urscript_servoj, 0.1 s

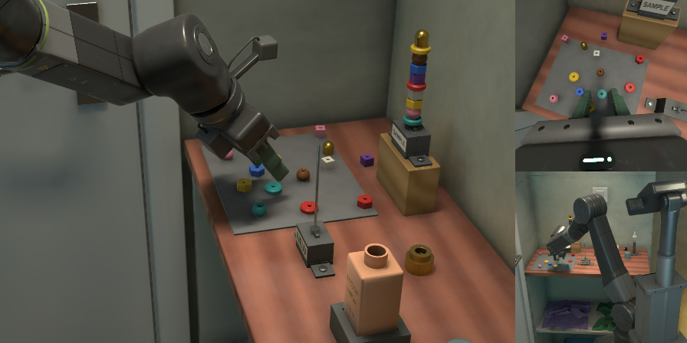R joints -26 38 85 -31 28 49, 678 178 911, 57 1 -82, 2 -100 0, 36. Torso joints 359. Camera 121 -592 1468, 49 70 -51, 82 -57 0
servoj([-0.4523, 0.6665, 1.4894, -0.5390, 0.4873, 0.8497])
rq_move(171)
set_torso([0.359])

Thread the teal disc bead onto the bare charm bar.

servoj([-0.4493, 0.6786, 1.4901, -0.5491, 0.4752, 0.8595])
